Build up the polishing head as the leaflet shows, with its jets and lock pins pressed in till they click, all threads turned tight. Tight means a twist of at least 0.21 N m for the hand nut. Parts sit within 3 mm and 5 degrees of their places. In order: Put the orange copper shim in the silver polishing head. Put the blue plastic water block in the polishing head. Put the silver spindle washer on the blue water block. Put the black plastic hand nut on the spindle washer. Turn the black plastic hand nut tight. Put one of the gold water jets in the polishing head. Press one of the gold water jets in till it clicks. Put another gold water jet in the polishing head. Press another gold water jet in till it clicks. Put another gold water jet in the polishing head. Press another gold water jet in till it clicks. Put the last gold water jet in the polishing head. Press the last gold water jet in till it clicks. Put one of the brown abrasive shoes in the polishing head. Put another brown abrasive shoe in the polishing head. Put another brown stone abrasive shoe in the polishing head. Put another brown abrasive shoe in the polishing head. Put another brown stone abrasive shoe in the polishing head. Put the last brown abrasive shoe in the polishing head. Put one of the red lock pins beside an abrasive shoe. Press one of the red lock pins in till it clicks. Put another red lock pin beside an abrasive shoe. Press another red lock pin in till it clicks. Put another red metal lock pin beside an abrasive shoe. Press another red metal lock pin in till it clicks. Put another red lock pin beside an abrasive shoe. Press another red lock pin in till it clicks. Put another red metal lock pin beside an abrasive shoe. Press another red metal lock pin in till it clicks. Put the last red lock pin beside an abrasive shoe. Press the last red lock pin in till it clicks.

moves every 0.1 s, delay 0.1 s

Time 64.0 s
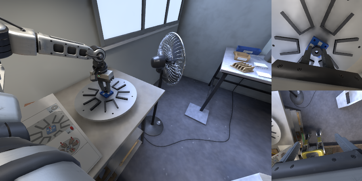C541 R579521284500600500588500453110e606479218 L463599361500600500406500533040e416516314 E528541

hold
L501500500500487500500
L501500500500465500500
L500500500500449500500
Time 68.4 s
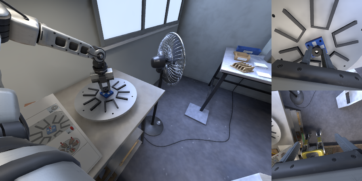C541 R579521284500600500588500453110e606479218 L463599361500600500598500520029e423507314 E528541

L500500500500556500500
L499500500500556500500
L499500500500556500500
L499500500500556500500
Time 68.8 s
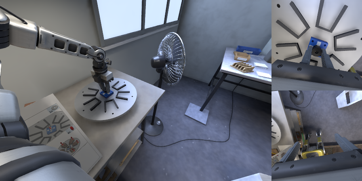C541 R579521284500600500588500453110e606479218 L463599361500600500580500440029e420510314 E528541

L499500500500556500500e494508499
L499500500500556500500
L499500500500556500500
L499500500500556500500
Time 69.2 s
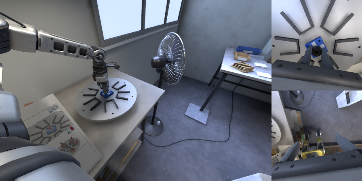C541 R579521284500600500588500453110e606479218 L463599361500600500508500400029e418513314 E528541

L499500500500556500500e497507500
L499500500500556500500
L499500500500556500500e501500501
L499500500500556500500
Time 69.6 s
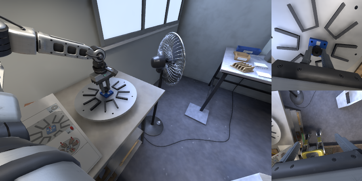C541 R579521284500600500588500453110e606479218 L463599361500600500423500436029e417515314 E528541

L499500500500556500500
L499500500500556500500
L499500500500556500500
L499500500500543500500
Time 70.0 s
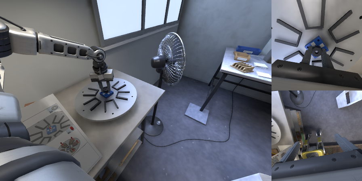C541 R579521284500600500588500453110e606479218 L463599361500600500401500515029e417516314 E528541

L499500500500521500500
hold
hold
L499500500500500500511
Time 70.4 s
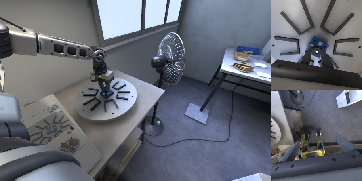C541 R579521284500600500588500453110e606479218 L463599361500600500406500533029e417516314 E528541

hold
hold
hold
L501500500500496500500
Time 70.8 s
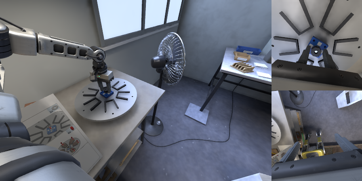C541 R579521284500600500588500453110e606479218 L463599361500600500406500533040e417516314 E528541

L501500500500476500500
L500500500500455500500
L500500500500446500500e501498500
L500500500500444500500
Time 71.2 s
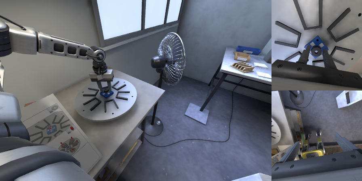C541 R579521284500600500588500453110e606479218 L463599361500600500401500488040e417515314 E528541

L500500500500444500500
L500500500500444500500
L500500500500444500500
L500500500500444500500e502496500
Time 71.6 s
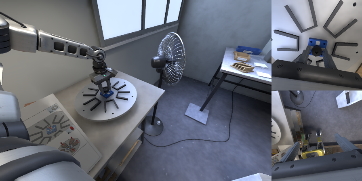C541 R579521284500600500588500453110e606479218 L463599361500600500452500412040e419512314 E528541

L500500500500444500500
L500500500500444500500
L500500500500444500500
L501500500500444500500
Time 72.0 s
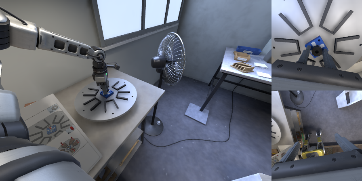C541 R579521284500600500588500453110e606479218 L463599361500600500534500406040e421509314 E528541

L500500500500444500500
L500499500500444500500e506493501
L500500500500444500500
L500500500500444500500
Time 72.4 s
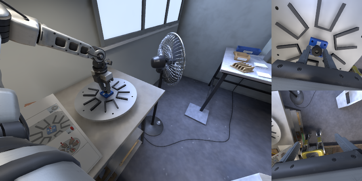C541 R579521284500600500588500453110e606479218 L463599361500600500588500453040e423507315 E528541

L500500500500445500500
L500500500500445500500
L500500500499444500500
L500500500499444500500
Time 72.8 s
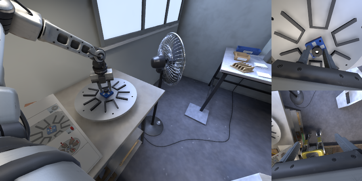C541 R579521284500600500588500453110e606479218 L463600361500600500590500545040e429501315 E528541

L500500500500444500500e512491500
L500500500500444501500e506496500
L500500500500444501500e501500500
L500500500500444500500e498501500
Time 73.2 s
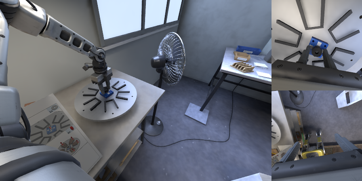C541 R579521284500600500588500453110e606479218 L463599361500600500536500593040e432499315 E528541

L501500499500444500500e500499500
L501500500500448500500
L500500500500468500500
L499499500500489500460
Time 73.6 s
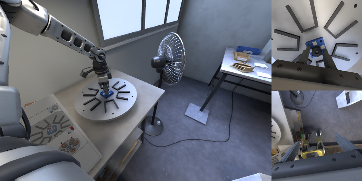C541 R579521284500600500588500453110e606479218 L463600361500600500460500592040e433498315 E528541

L500500500
L500501500500500500500
hold
L500501500500504500500
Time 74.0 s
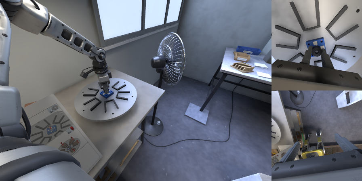C541 R579521284500600500588500453110e606479218 L463599361500600500456500590029e434497315 E528541

L500501500500524500500
L500501500500545500500
L500501500500554500500
L500501500500556500500
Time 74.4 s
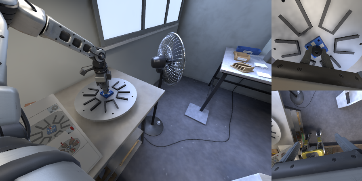C541 R579521284500600500588500453110e606479218 L463599361500600500510500599029e429500315 E528541

L500501500500556500500
L500501500500556500500
L500501500500556500500
L500501500500556500500e488513499
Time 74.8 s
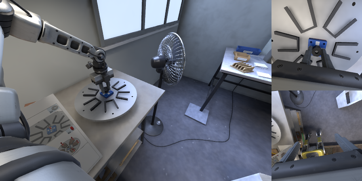C541 R579521284500600500588500453110e606479218 L463599361500600500575500567029e426504315 E528541

L500501500500556500500
L500501500500556500500
L499501500500556500500
L499501500500556500500
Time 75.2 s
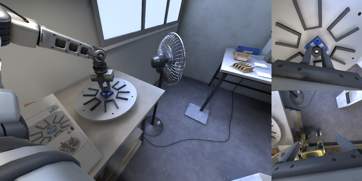C541 R579521284500600500588500453110e606479218 L463599361500600500599500488029e422508315 E528541

L499501500500556500500
L499501500500556500500
L499501500500556500500e494509499
L499501500500556500500
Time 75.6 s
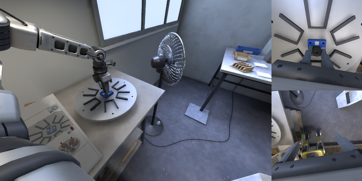C541 R579521284500600500588500453110e606479218 L463599361500600500548500412029e419512314 E528541

L499501500500556500500
L499501500500556500500
L499501500500556500500
L499501500500556500500
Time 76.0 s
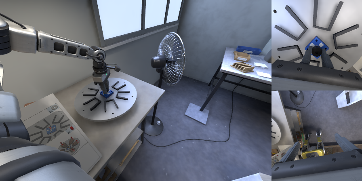C541 R579521284500600500588500453110e606479218 L463599361500600500476500403029e418514314 E528541

L499501500500556500500
L499501500500556500500
L499501500500556500500
L499501500500556500500
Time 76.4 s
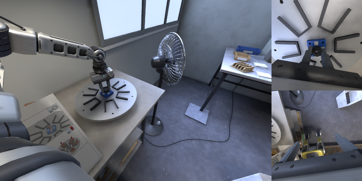C541 R579521284500600500588500453110e606479218 L463599361500600500407500463029e417515314 E528541

L499501500500556500500
L499501500500552500500
L499501500500533500500
L499501500500512500500
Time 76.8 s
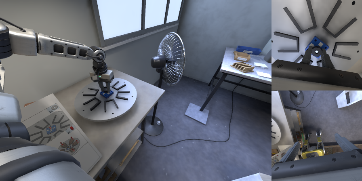C541 R579521284500600500588500453110e606479218 L463599361500600500404500529029e416516314 E528541

hold
hold
L499500500500500500511
hold
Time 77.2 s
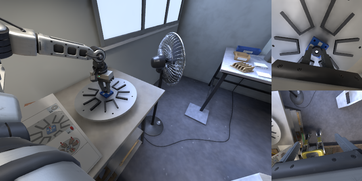C541 R579521284500600500588500453110e606479218 L463599361500600500406500533031e416516314 E528541

hold
hold
L501500500500495500500
L501500500500476500500e505491501
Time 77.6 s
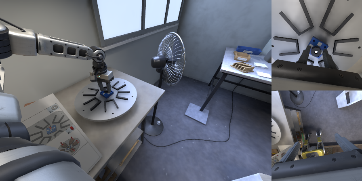C541 R579521284500600500588500453110e606479218 L463599361500600500405500532040e416516314 E528541

L501500501500456500500
L500500500500446500500
L500500500500444500500
L500500500500444500500
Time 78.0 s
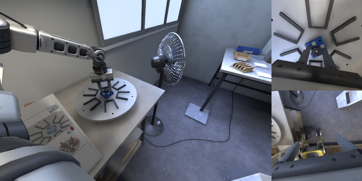C541 R579521284500600500588500453110e606479218 L463600361500600500409500458040e419512314 E528541

L500500500500444500500
L500500500500444500500
L500500500500444500500
L500500500500444500500
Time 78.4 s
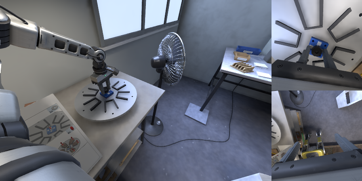C541 R579521284500600500588500453110e606479218 L463600361500600500461500408040e421510314 E528541

L500500500500444500500
L500500500500444500500
L500500500500444500500e507493501
L500500500500444500500
